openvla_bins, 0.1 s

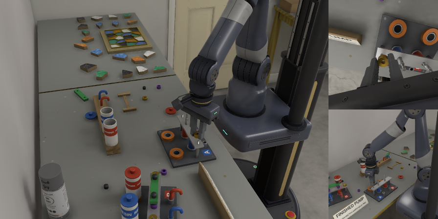R 105 74 1108, -2 82 57, -73 -40 55, 21. Base. Camera 808, 2 -82 -57

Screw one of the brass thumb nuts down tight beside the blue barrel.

128 130 130 128 128 128 29 128 128 128
